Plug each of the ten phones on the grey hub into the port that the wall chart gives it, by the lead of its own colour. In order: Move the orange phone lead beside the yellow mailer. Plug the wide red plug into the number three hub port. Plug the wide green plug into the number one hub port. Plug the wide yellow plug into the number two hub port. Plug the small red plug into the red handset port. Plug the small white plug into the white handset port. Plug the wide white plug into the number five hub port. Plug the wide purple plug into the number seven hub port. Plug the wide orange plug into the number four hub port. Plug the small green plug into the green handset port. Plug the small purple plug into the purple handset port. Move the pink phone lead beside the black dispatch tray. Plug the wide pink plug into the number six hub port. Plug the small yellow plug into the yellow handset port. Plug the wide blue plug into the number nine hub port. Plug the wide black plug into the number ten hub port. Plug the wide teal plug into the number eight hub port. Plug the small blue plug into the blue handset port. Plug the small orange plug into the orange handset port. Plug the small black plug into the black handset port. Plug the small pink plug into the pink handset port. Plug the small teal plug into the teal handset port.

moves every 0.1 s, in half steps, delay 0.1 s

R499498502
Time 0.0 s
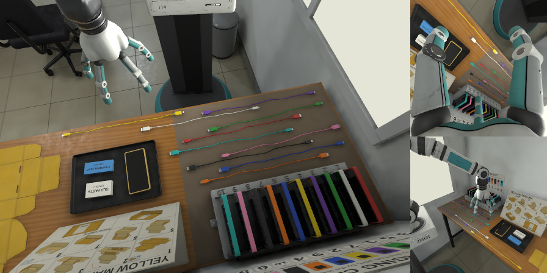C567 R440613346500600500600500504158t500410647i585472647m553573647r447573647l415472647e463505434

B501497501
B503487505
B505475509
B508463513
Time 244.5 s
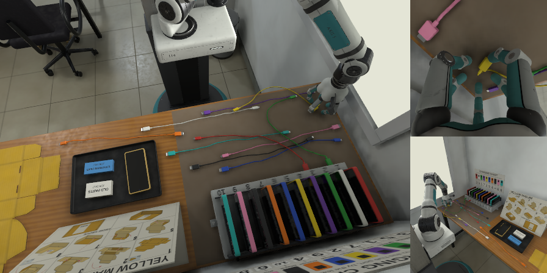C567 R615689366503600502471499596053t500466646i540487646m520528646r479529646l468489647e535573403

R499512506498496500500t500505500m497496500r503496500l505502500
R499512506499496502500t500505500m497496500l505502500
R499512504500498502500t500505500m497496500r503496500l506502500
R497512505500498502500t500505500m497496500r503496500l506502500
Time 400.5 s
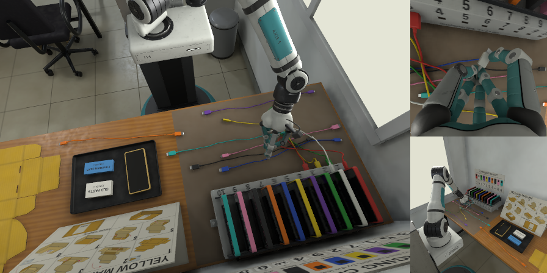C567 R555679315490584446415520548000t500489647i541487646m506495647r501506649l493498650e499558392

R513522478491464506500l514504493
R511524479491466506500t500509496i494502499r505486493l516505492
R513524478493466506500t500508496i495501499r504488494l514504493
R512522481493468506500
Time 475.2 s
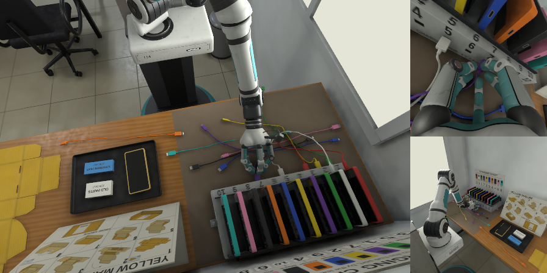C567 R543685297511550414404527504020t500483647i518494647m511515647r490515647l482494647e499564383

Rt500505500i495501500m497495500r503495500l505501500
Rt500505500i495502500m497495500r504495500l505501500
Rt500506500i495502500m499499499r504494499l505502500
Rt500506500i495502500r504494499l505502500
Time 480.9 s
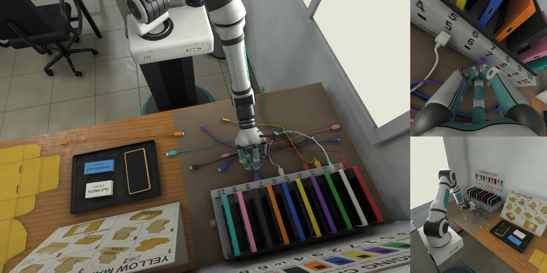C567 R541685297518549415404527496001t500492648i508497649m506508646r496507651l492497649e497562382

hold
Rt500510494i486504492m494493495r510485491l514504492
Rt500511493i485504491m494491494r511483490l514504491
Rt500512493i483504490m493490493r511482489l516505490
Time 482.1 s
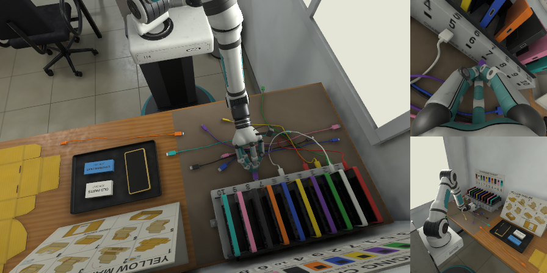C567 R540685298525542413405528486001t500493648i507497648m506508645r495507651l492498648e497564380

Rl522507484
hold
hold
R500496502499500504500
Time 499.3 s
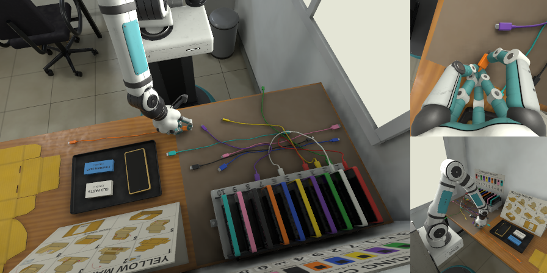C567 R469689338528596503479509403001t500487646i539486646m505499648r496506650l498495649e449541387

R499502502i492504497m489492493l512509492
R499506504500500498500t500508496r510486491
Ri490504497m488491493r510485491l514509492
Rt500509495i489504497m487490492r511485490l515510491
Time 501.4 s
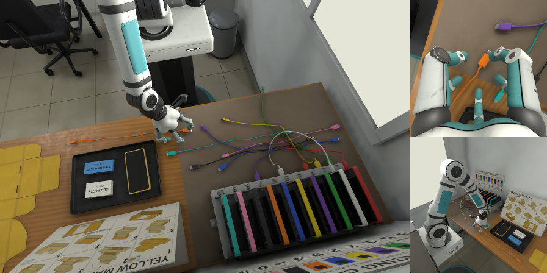C567 R469689338529596503479509403080t500455646i542486646m526536646r468544640l455485642e449541387

Rr499501503l492499502
Rr501499504l494499503
Rr502497505l496499504
Rr503496505l497500504
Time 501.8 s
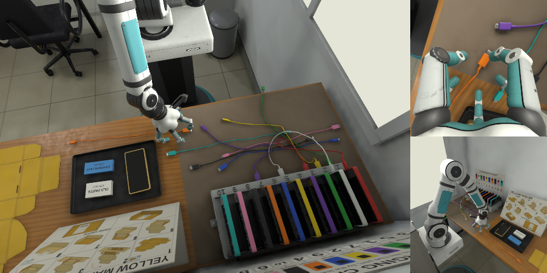C567 R469688338528596502478509403081t500455646i542486646m526536646r467545642l452484643e449540388

Rr504494505l498501504
Rr505493504
Rr505493503l499502503
Rr505493502l499503502
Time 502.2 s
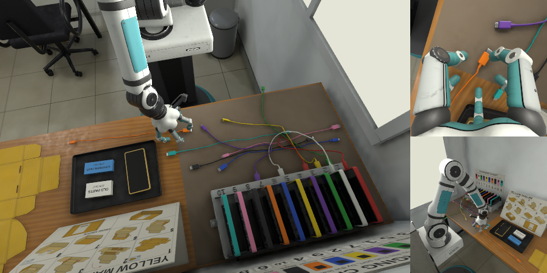C567 R469688337527596502478508403077t500455646i542486646m526536646r471541647l454484646e449540388

R503510503r503494501l500503502
Rr502495501l500503502
Rl501503502
hold
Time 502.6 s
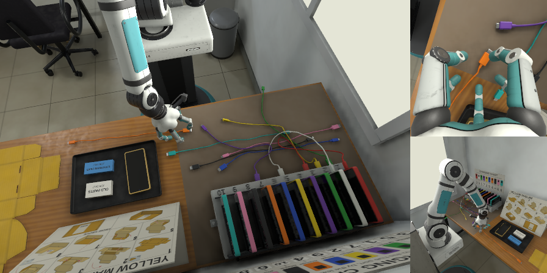C567 R469688338527596503478509403072t500455646i542486646m526536646r475535648l454485647e449540388

Rr499499500l501503502
Rr498500499l502503501
Rr497500499
Rr497501499l503503501
R504508501r498502499
R506506501r499503499
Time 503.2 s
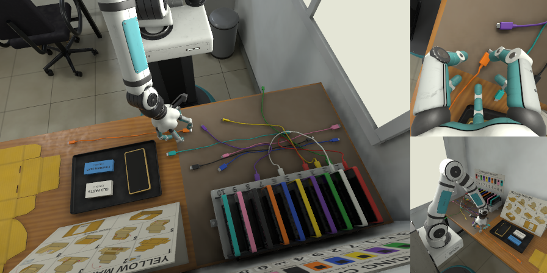C567 R469688338527596503479509403072t500455646i542486646m526536646r474534647l456486647e449540388

R509502502498500499500r499503500l502502501
R511494503496500509500r500502500
R512488505496500517500l501500501
R512484507497500519500l500498499
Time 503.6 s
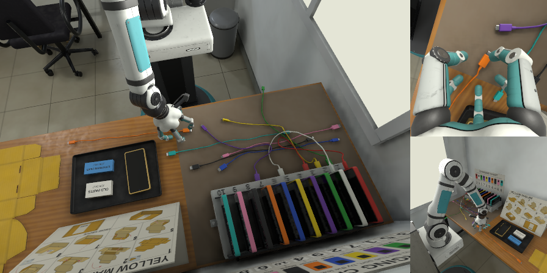C567 R470687338522598502478507403074t500455646i542486646m526536646r473536646l458488648e452539391

R512484505498500519500
R509484504499500521500
R509484504497500521500
R512484505497500521500
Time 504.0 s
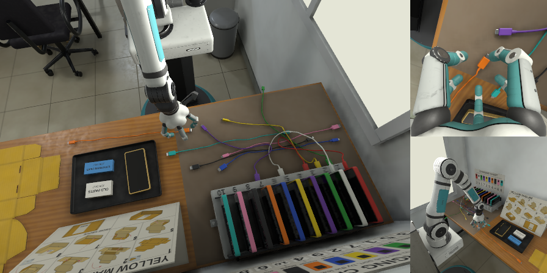C567 R473684339506600501478502403074t500455646i542486646m526536646r474536646l458487647e456537395

R510484506497500521500
R510484506497500521500
R507488504498500517500
hold
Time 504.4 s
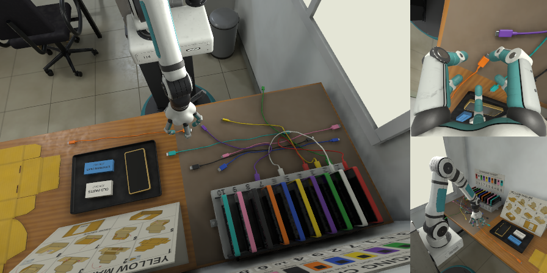C567 R474681340492600499478497403074t500455646i542486646m526536646r474536646l458486647e458537397

hold
hold
hold
hold
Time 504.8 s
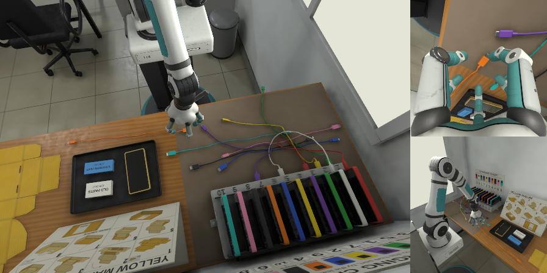C567 R475681340488599499478496403074t500455646i542486646m526536646r474536646l458486647e459537397

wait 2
R486510495500498500500
R477522491500494500500
R479522491500494500500
R484516494500496500500
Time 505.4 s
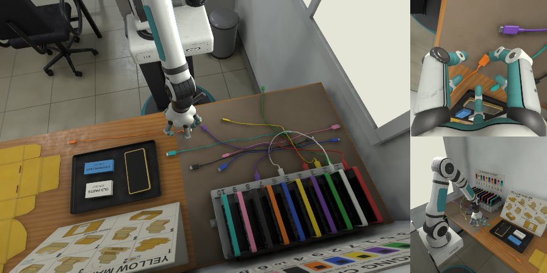C567 R472685338488599499481497402074t500455646i542486646m526536646r474536646l458486647e459538394

R489518497
R494522499500498500500
R499520502
R499516502
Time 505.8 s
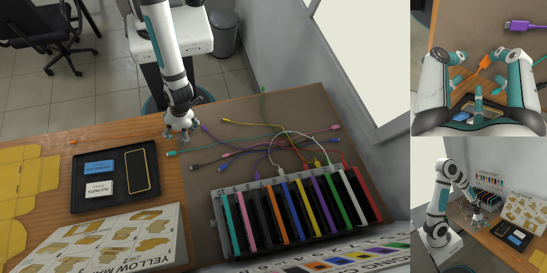C567 R471688338488599499482497402074t500455646i542486645m526536646r474536646l458486647e460540391

R497514503i502500502
hold
Ri504500504
Ri505500504
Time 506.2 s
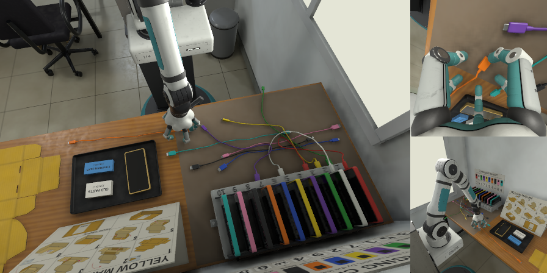C567 R471689338490599498482497402074t500455646i540486644m526536646r474536646l458486647e460540390

Rt500501500i504500503m499499500r501499500l502500500
Rt500504500i500501502m497496500r503496500l505501500
R493512504500500502500i499501502
Rt500504500m497496500r503496500l505502500
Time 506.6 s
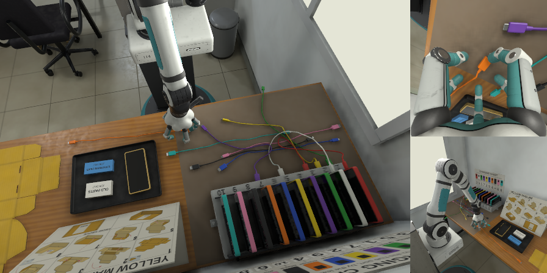C567 R471689338491600498482497402069t500457646i539487644m525534646r475535646l460487647e460540390

R492512502500502502500t500504500m497496500r503496500l505502500
R492512502500502500500t500504500m497496500l505502500
R493512504502500500500t500504500m498496500r503496500l505502500
R493512504t500504500i504500502m497496500r503496500l505502500
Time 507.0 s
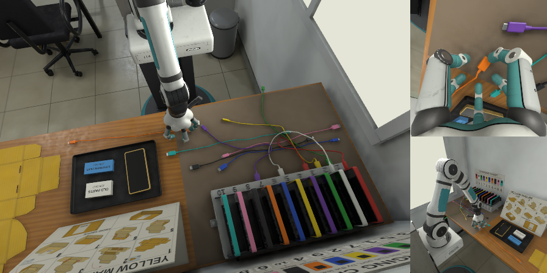C567 R471689338494600499482498402058t500462646i539487644m521529646r478530646l467489647e459540390

R495512503500500502500t500504500m497496500l505502500
R495512503500500502500t500504500r503496500l505501500
R495512503500500502500t500504500m497496500r503496500l505501500
R494512501500500502500t500504500i504499503m497496500l505501500
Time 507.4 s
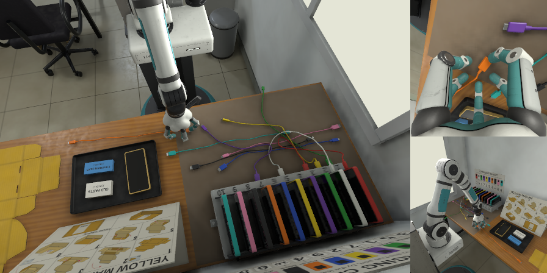C567 R471690338496600499482499402048t500467646i540487644m518525646r482526646l472491647e458540389

R494512501500500500500t500504500r503496500l505502500
R495512503502500500500t500504500m497496500r503496500l505502500
Rt500504500m497496500l505502500
R495512503500500502500t500504500m497496500r503496500l505502500
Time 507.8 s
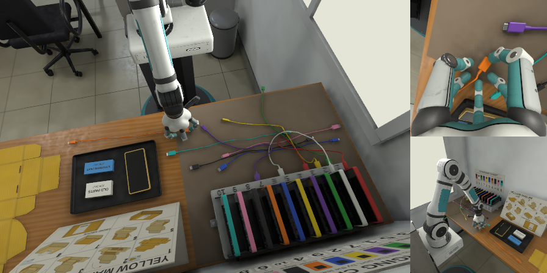C567 R471690338499600500482500402037t500472646i540487644m515521647r485521646l478493647e457540389

R495512503500500500500t500504500m497496500r503496500l505502500
Rt500504500m497496500r503496500l505502500
Rt500504500m497496500r503496500l505502500
R497510503t500504501m497496500r503496500l506502500
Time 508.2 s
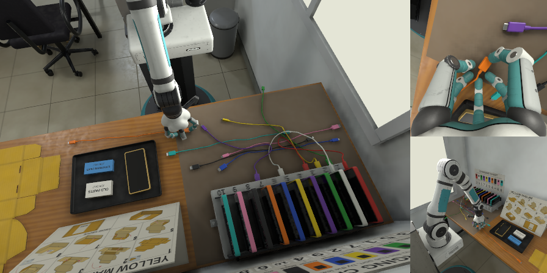C567 R471690338501600500482500402027t500477646i540487644m512516647r488517647l483495647e457540389

Rt500504500m497496500r503496500l506502499
Rt500505500m497496500r503496500l506502499
Rt500505500m497496500r503496500l506502500
Rt500505500m497495500r503496500l505501500
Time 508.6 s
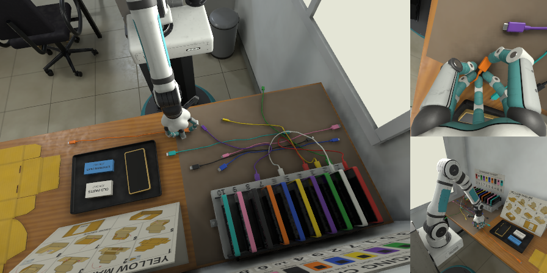C567 R471690338501600500482500402018t500482647i540487644m509513647r490513647l489497647e457540389

Rt500505500m497495500r503495500l505501501
Rt500505500m496495500r503495500l507502502
Rt500506500m496494500r504495499l507502501
Rt500506499m495493501r505493500l507503499
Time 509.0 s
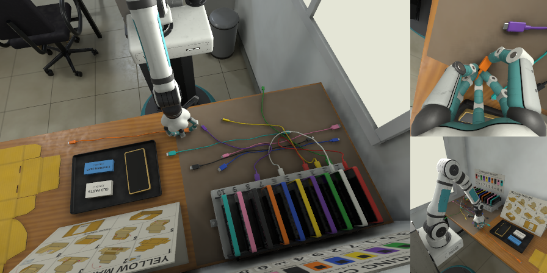C567 R470690338501600500482500402008t500487648i542487645m506508648r493510648l494498649e457540389

R499512502t500507499m494493500r505492501l501501499
R499512502t500508498r506491499
R499512504t500509498m497498498r503495497
R499512504t500510498
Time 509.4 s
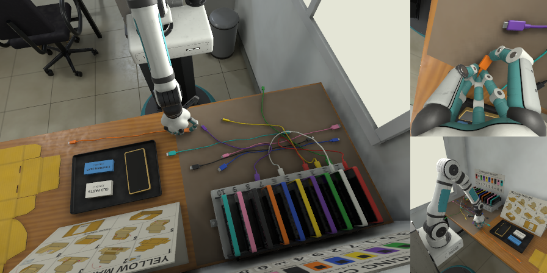C567 R470689337500600499482499402003t500488649i544485647m506504651r495507651l494497650e457540389

R497510505t500512498
R499508504t500511497i497501499m494496497r505492497l506502498
R497498503502500493500t500511493i491503498m490490494r509486494l513503495
R496488501502500485500t500514490i486505497m487485490r512481490l518504491
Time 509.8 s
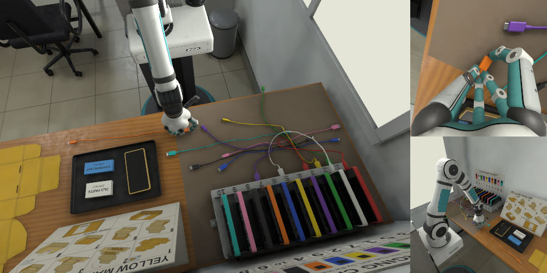C567 R470689338501600500482500402002t500491651i542486646m505505650r495510652l493499650e457540390

R494478501503500481500t500516489i487504497m487484489r513479488l520505489
R494470501503500481500t500513493i495502499m490489493r509483491l515503493
R496470501502500481500
R496474501502500481500
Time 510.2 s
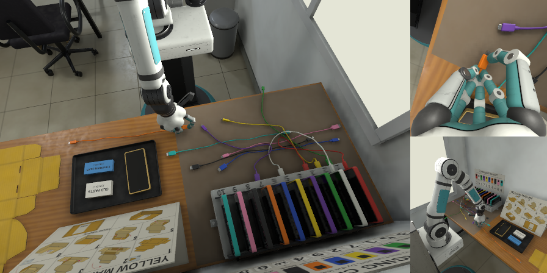C567 R470685338513599502482504402002t500491650i538487646m506503650r497510652l495500650e453538392

R496482501501500487500
hold
hold
hold
R513492501495506497500
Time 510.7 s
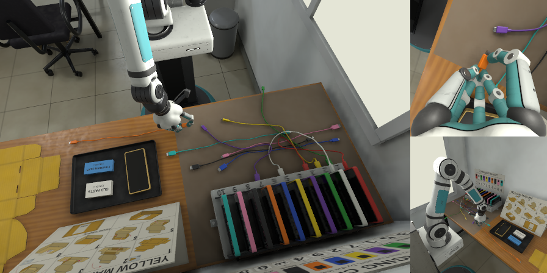C567 R470682338520598503483506402002t500491650i538487646m506503650r497510652l495500650e451537394

R529484501488512495500
R547476499482518492500
R563474497479524489500
R575474496476526487500i494502498m489489492r509482490
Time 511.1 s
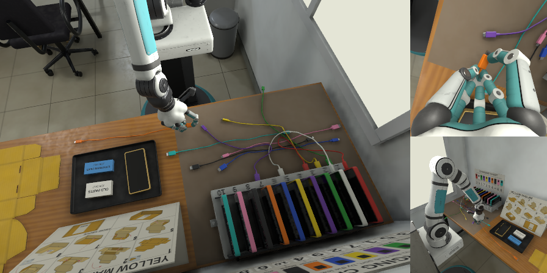C567 R478678337524597490472497404002t500491650i538487646m506503650r497510652l495500650e452535402

R584480498477526489500t500515492i493503498m488488491r510481490l516503492
R592486498479528489500i492503498m487487491r511480489l517504491
R598492498483528490500t500516491i493503498m486487490r511479488l518504490
R596496497485526491500
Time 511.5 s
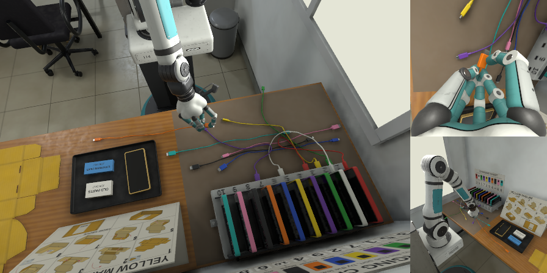C567 R498675335527591470453485413001t500490650i532490644m506502650r498510651l495499650e458534407

R594496495486524493500
R596494495484526494500
R599492494484530494500
R599494494486532493500
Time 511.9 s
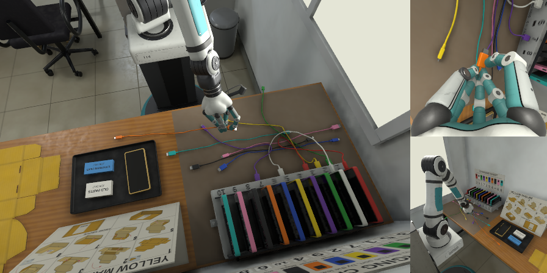C567 R519675334523586455436479426002t500490650i530491643m507501649r498509651l495499650e469537405

R597496493488532493500
R590498490488534495500
R582500488490534494500
R574502484492534494500
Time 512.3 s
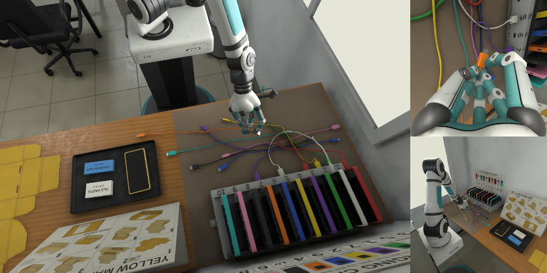C567 R537675331515581443420476445002t500490650i530491643m507501649r498509651l495499650e480541403

R567502481492536492500
R563504478494536491500
R558506477496534491500
R554508476496534493500
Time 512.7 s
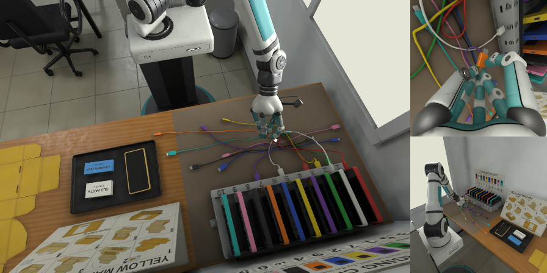C567 R552676327502578437407478469002t500490650i530491643m507501649r498509651l495499650e494549401

R547508474498534492500
R545510472500534490500
R540514470500536490500
R535520467500534490500
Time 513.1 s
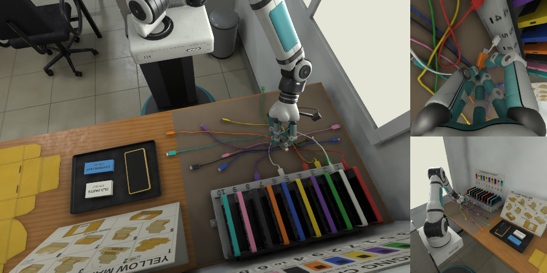C567 R564678320489577438401484499002t500490650i530491643m507501649r498509651l495499650e507563395

R533526465501532489500
R528526464500524490500
R524526465498514492500
R516520473499508496500
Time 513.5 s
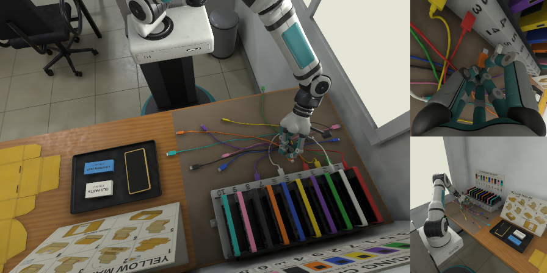C567 R571685312481579441402491520002t500490650i530491643m507501649r498509651l495499650e513575390

R510514483
R504506491
hold
hold
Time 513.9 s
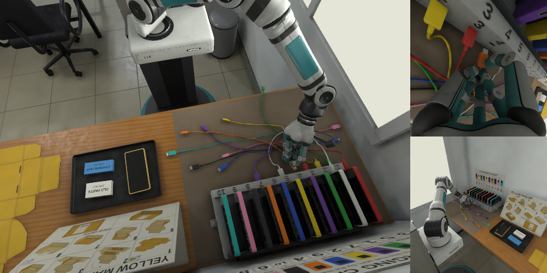C567 R574688308480579442403492522002t500490650i530491643m507501649r498509651l495499650e514579388

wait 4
R499496502
hold
hold
R496496501
hold
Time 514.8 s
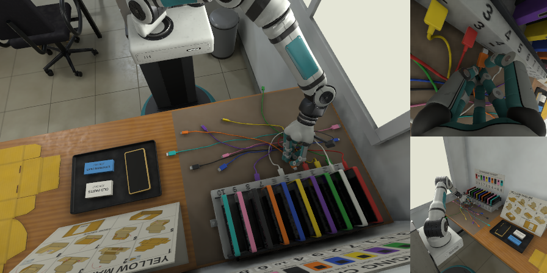C567 R574687309480579442403492522002t500490650i530491643m507501649r498509651l495499650e514579388

hold
R498498499498502499500
R499500494494506499500
R498500492492508500500
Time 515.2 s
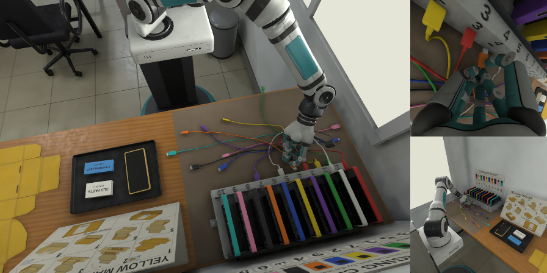C567 R573687308479578440403493524002t500490650i530491643m507501649r498509651l495499650e515579388

R496500493494508499500
R496498493494510499500
R497500495492510500500
R497500497
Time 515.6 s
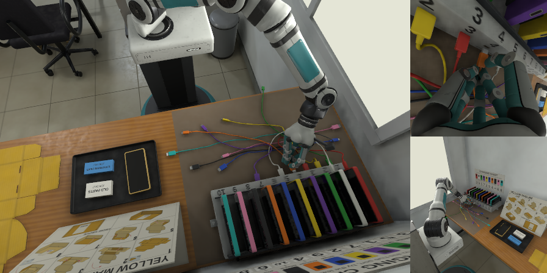C567 R573688306475574438405494531002t500490650i530491643m507501649r498509651l495499650e516583388

hold
hold
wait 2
R500498500
hold
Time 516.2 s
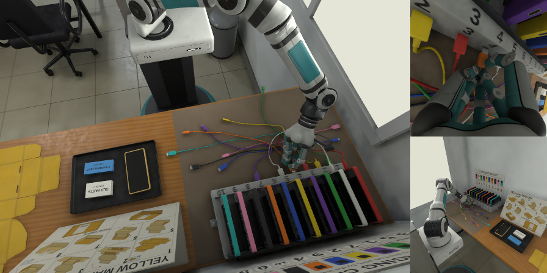C567 R573688305475574438405494532002t500490650i530491643m507501649r498509651l495499650e517583387

R500496498
R499496496
hold
R499498496
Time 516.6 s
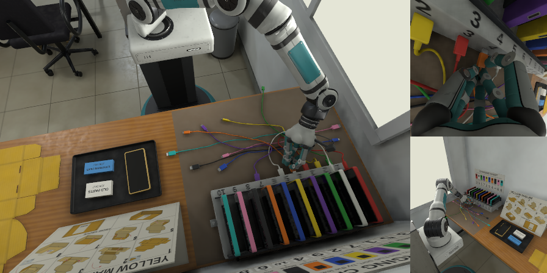C567 R573688305475574438405494532002t500490650i530491643m507501649r498509651l495499650e517584387

hold
hold
hold
R500494498504502499500t500520488i495501498m482484486r513476485l523507486
